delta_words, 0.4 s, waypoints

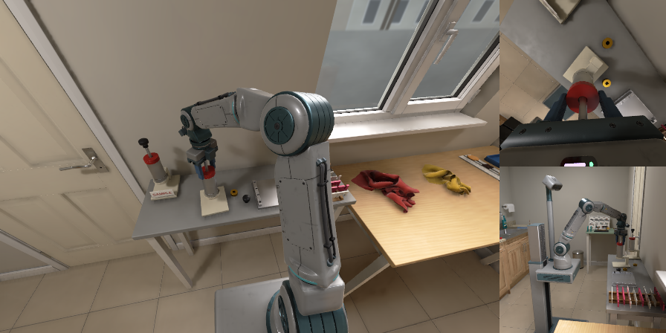R -166 469 501, 0 100 0, 49 0 87, 59. Base. Camera 683, 0 67 75, 100 0 0

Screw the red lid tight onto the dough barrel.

R right 1 down 1 cw 54 close 10 B500500500
